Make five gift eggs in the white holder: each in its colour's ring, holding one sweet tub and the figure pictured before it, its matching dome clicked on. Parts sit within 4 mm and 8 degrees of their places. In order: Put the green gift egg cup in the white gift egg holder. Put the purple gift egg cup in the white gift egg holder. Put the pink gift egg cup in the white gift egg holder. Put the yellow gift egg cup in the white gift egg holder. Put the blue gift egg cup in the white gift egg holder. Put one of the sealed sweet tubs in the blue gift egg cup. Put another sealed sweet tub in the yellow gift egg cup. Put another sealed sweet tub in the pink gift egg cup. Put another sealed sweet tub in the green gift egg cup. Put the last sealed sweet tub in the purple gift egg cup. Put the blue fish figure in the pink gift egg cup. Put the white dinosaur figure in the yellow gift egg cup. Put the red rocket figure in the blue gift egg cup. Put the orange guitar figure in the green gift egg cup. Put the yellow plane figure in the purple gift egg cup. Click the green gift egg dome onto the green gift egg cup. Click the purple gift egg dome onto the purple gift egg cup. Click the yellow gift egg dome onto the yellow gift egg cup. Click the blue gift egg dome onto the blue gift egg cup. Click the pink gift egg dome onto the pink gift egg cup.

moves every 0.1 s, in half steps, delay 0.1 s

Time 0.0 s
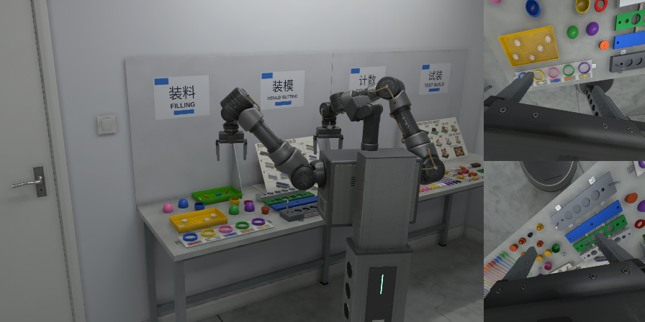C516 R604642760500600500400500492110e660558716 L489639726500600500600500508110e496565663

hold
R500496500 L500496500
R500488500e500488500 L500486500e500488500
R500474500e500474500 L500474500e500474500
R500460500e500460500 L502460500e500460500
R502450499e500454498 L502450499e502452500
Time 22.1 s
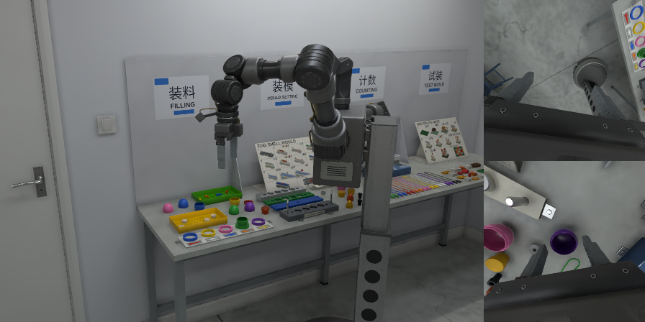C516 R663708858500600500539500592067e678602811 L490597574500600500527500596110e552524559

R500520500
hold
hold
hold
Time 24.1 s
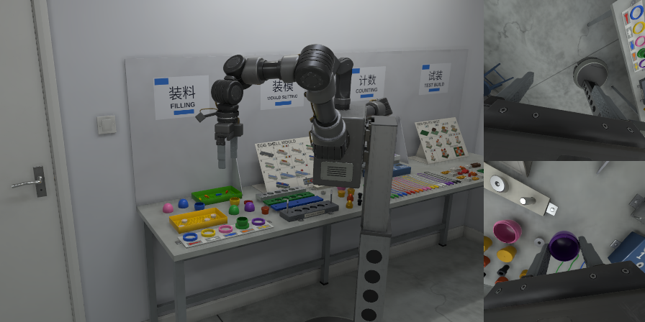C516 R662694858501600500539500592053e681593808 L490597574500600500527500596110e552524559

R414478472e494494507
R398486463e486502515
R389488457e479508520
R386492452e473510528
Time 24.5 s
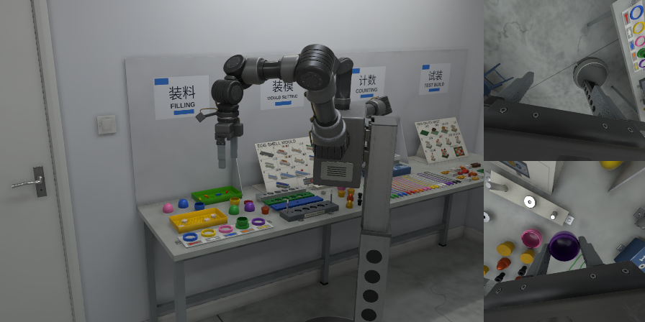C516 R645690852501600500538500592053e678593811 L490597574500600500527500596110e552523559

R386494451
R389494449e451490542
R390496445
R393498442
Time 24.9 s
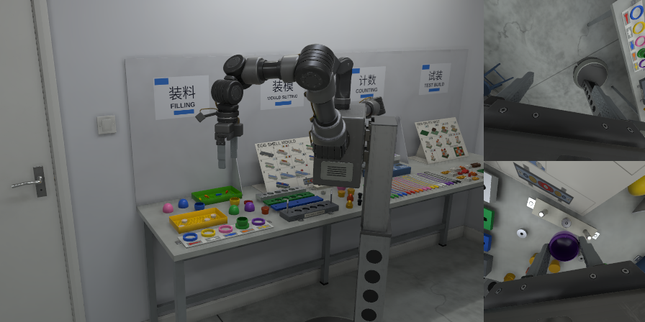C516 R623689842501600500538499592053e669593819 L490597574500600500527500596110e552523559

R393500438
R396500434
R397500432
R400500429
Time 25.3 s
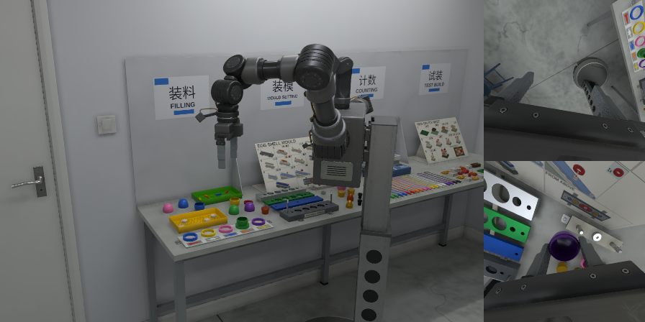C516 R602689829501600500538500592053e653594828 L490597574500600500527500596110e552523559

R402502428
R405502424
R406502420
R407502416
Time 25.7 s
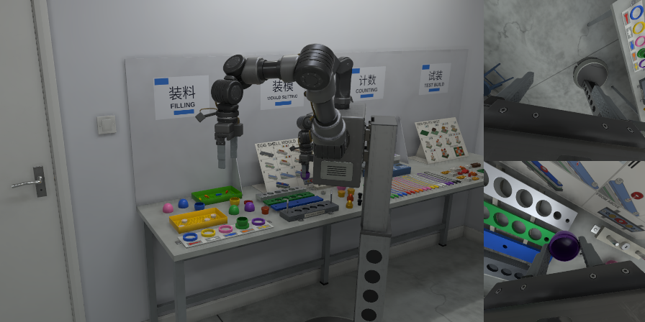C516 R583689814501600500538500592053e630597835 L490597574500600500527500596110e552523559

R409504415e355514515
R414504414e351508504
R416504412e350506493
R419504407e343496479
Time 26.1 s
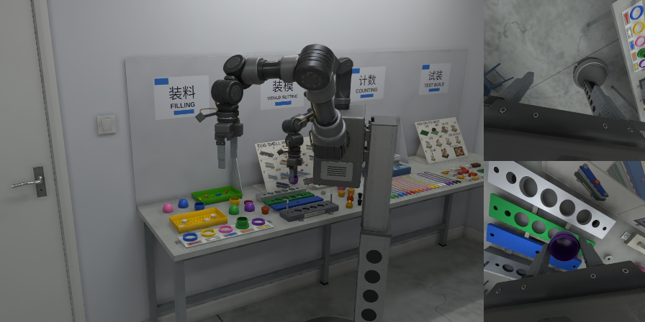C516 R565690798500600500538500592053e601599836 L490597574500600500527500596110e552524559

R424506406e338488462
R426506404e349492454
R429508401e358504442
R429506399e363506427
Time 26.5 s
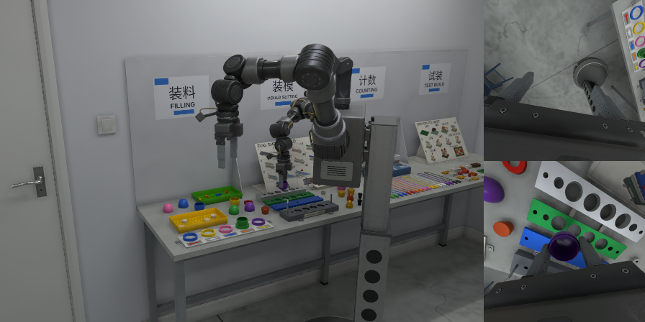C516 R550691779501600500539500592053e570598827 L490597574500600500527500596110e552524559

R434508398e369492420
R437508395e376492407
R439508393e390500402
R441510392e404510401
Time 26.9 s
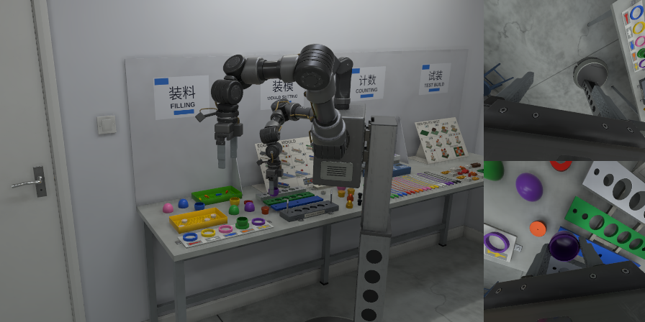C516 R537693758501600500539500592053e545598809 L490597574500600500527500596110e552524559

R445512393e417516400
R448514391e425514398
R452518390
R455518393
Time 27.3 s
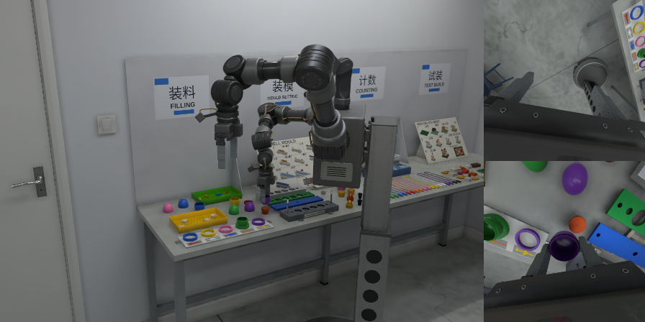C516 R526695737501600500539500592053e530601788 L490597574500600500527500596110e552524559

R465522405
R472524428
R484528455
R492528482
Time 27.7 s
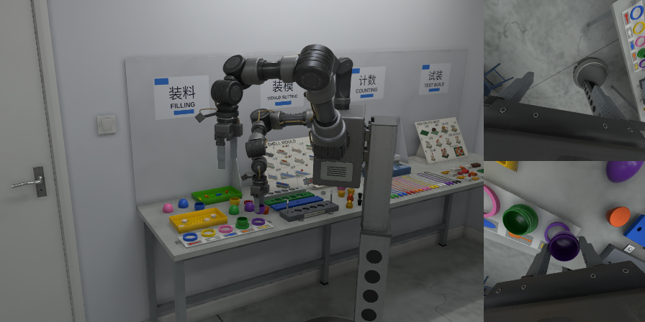C516 R520700719501600500539500592053e524606773 L490598573500600500527500596110e552524559

R499524498
hold
hold
hold
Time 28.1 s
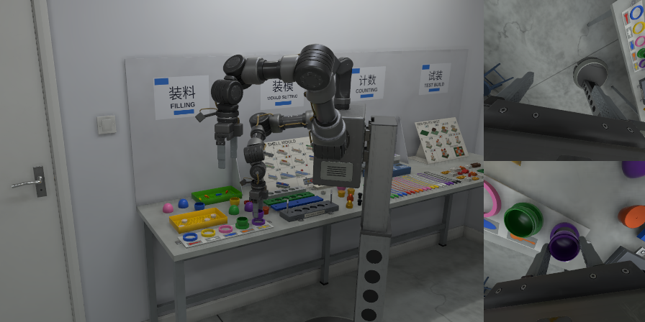C516 R519704718501600500538500592053e524608773 L490597574500600500527500596110e552524559

hold
hold
R502508500
R504518501500498502500
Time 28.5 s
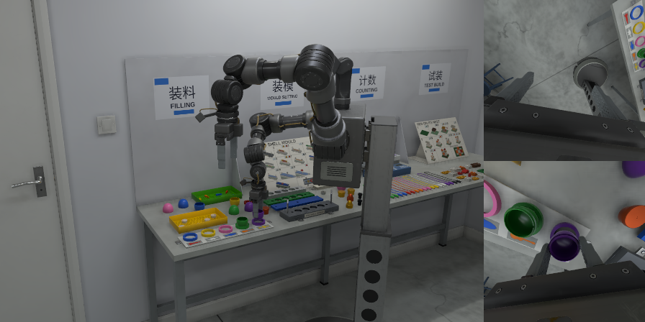C516 R519704718500600500538500592053e524609773 L490597574500600500527500596110e552524559

R504524499
R502524500
R500518500
R500512500
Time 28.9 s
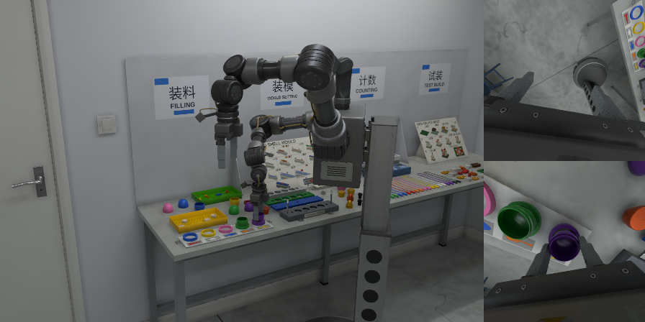C516 R520708718500600500538500593053e524612772 L490597574500600500527500596110e552524559

hold
R500502500
hold
hold
R500502500500500500513
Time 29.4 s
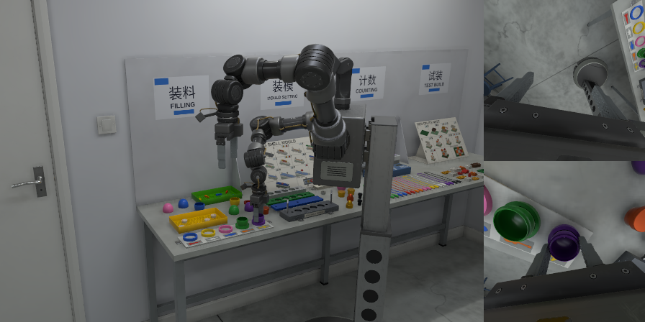C516 R520709718500600500538500593053e525612772 L490597574500600500527500596110e552524559

hold
hold
hold
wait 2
R500492500
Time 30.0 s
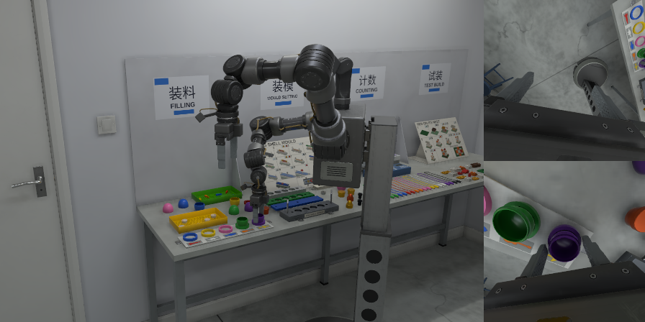C516 R520709718500600500538500593066e525613772 L490597574500600500527500596110e552524559

R500480500
R501466504
R504458509
R510458529
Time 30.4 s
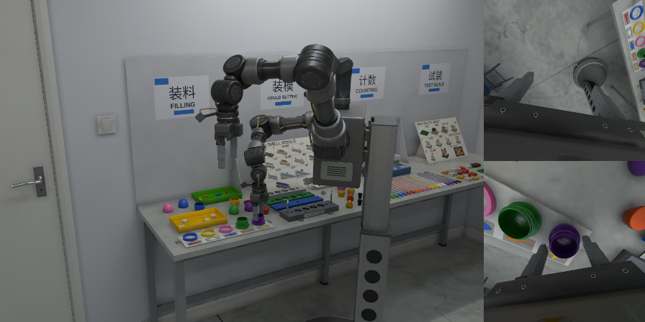C516 R520705719500600500538500593066e524609773 L490597574500600500527500596110e552524559

R517464558e518464556
R527474586e533470580
R535480603e546474593
R540484610
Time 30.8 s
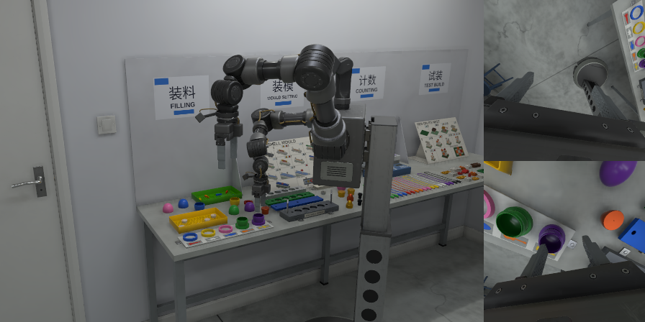C516 R523698731499600500538500593066e530603788 L490598574500600500527500596110e552524559

R544486611
R548488608
R553490605
R556492604
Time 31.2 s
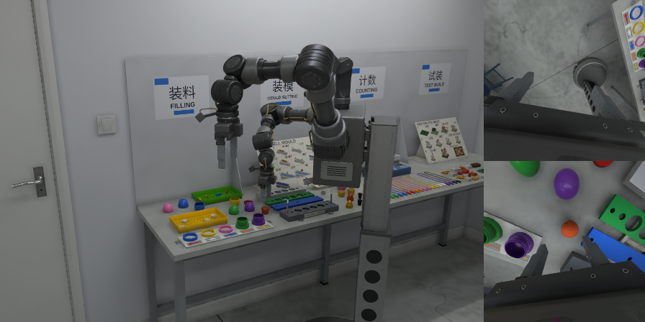C516 R532695752499600499538501593066e545600809 L490597574500600500527500596110e552524559

R560494603e600486583
R564494602
R567494598
R572494595
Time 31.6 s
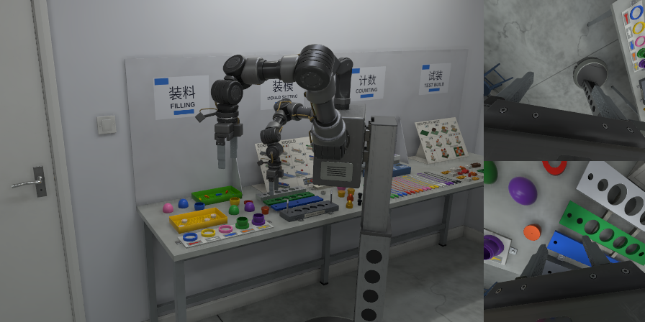C516 R544694773499600499538501593066e567597825 L490597574500600500527500596110e552524559

R575496592
R580498589
R583498585
R585498582
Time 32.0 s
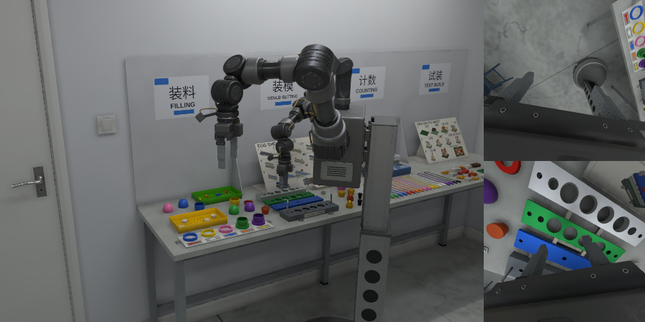C516 R559693791499600499538501593066e595597836 L490597574500600500527500596110e552524559

R589498576
R594500574
R595500570
R598502564
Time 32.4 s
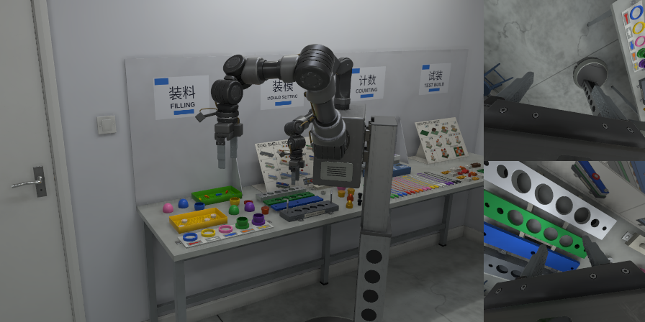C516 R576693806500600499538501593066e626598836 L490597574500600500527500596110e552524559

R601502561
R604504557e639512453
R607504552e627502448
R608506548
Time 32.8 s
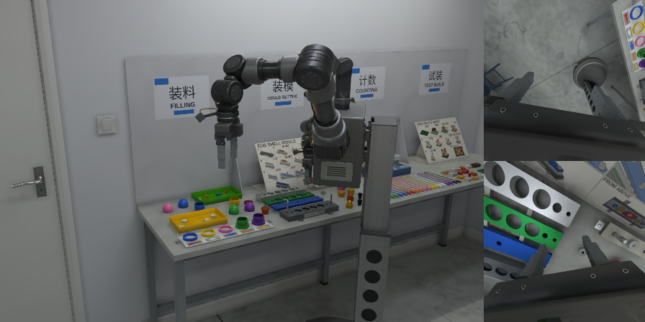C516 R596694818499600499538501593066e653599828 L490597574500600500527500596110e552524559

R610506547
R609508542
R613510537e585496434
R612512533e575500435
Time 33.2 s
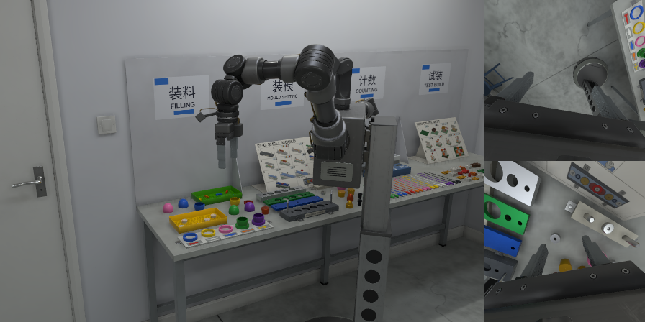C516 R618695827500600500538501593066e673597816 L490597574500600500527500596110e552524559

R609516528
R591520524
R570524517
R543528510
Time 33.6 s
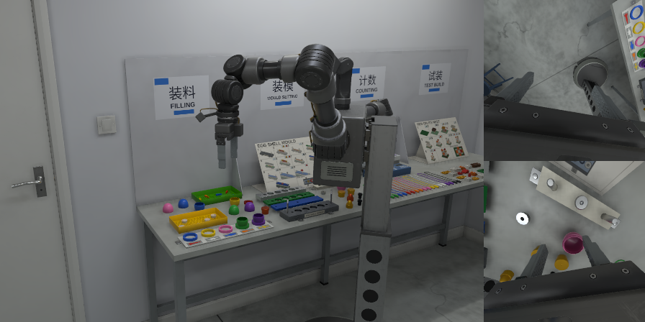C516 R638699833499600499538501593066e683596807 L490597574500600500527500596110e552524559

R519528505
R504522501
Re498512501
hold
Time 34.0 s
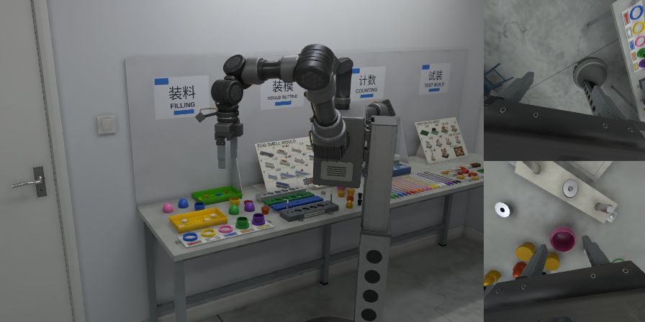C516 R642704833500600500538501593066e683598806 L490597574500600500527500596110e552524559

hold
hold
R500508500
R500520498500502498500
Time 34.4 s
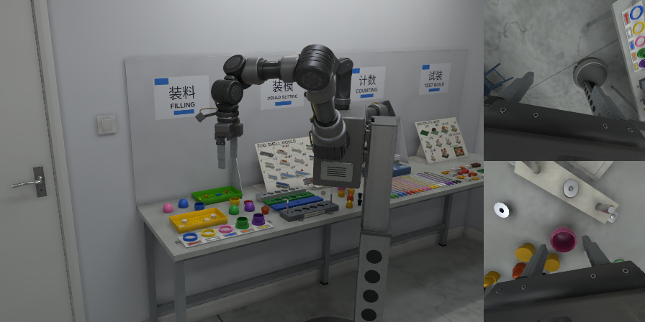C516 R642704833500600500538500593066e683599806 L490597574500600500527500596110e552524559

R500530498
R500532498
R499526498
R498516500
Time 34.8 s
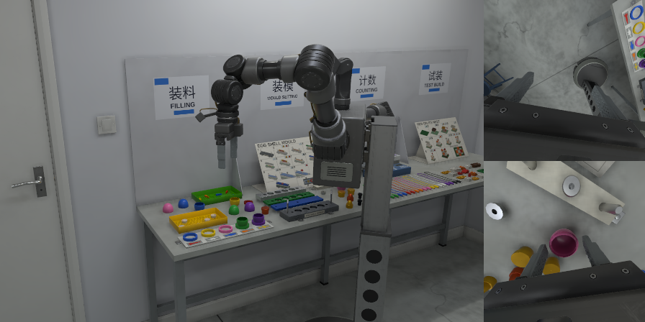C516 R642709833501600500538500592066e681601807 L490597574500600500527500596110e552524559

R500508500
hold
hold
hold
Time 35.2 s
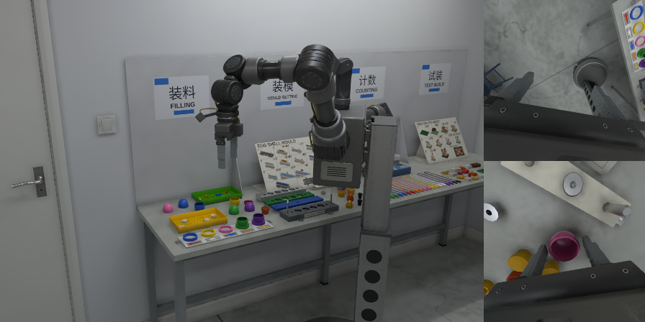C516 R642711833501600500538500592066e681602808 L490597574500600500527500596110e552524559

R500500500500500502485
hold
hold
hold
R500492500e503500497
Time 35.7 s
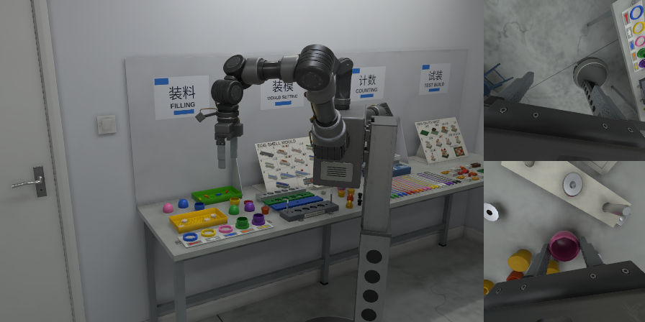C516 R642711833500600500538500592053e681602807 L490597574500600500527500596110e552524559

R500478500502498500497e508490492
R500458500e513482487
R500442498
R485442494
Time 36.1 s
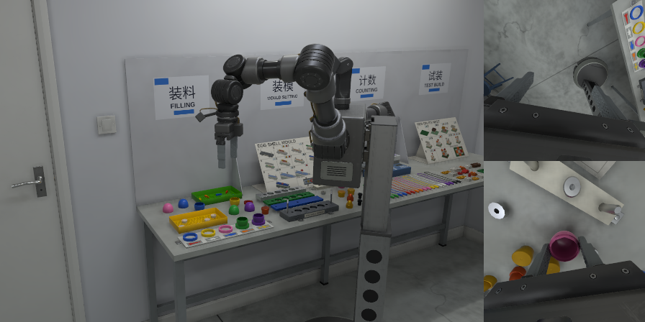C516 R642704833499600501538500593053e684599805 L490597574500600500527500596110e552524559

R462454489
R431468480
R406478470e454502547
R389482464e439508559
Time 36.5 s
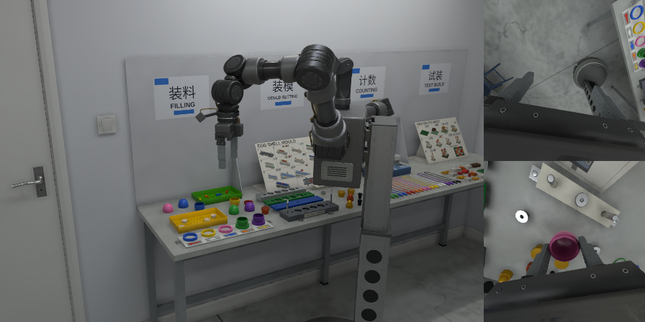C516 R630696829500600501538500593053e679596810 L490597574500600500527500596110e552524559

R382484460e420512567
R383486454e409508571
R386490452e397508570
R386492451
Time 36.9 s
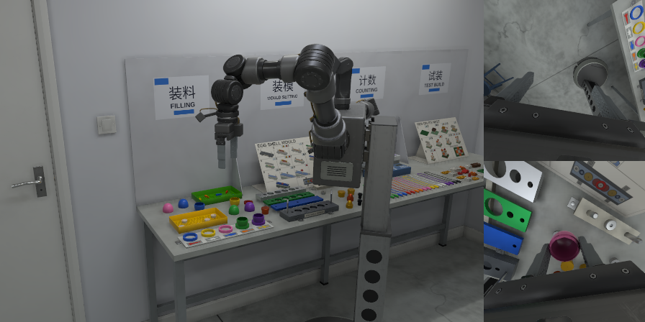C516 R607694820500600501538499593053e662598823 L490597574500600500527500596110e552524559

R385492446
R388492443
R391492441
R391494439
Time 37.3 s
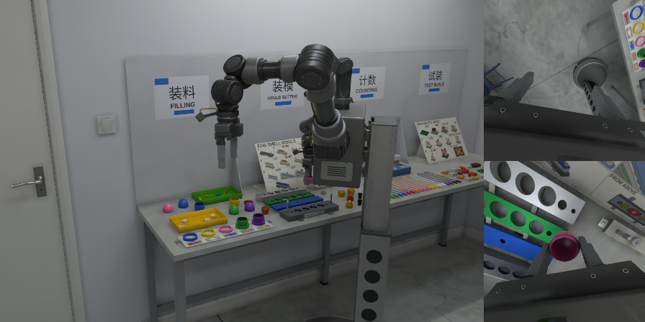C516 R585692809500600501538499593053e634598835 L490597574500600500527500596110e552524559

R394494436
R396496434
R397496432e341492495
R398496429
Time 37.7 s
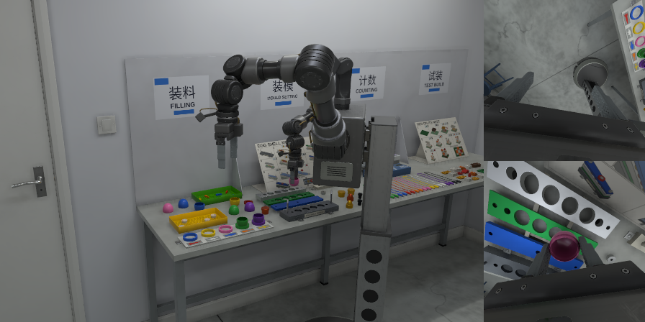C516 R565692796500600501538500593053e602598837 L490597574500600500527500596110e552524559

R398496427
R403498424
R405498422
R406498418
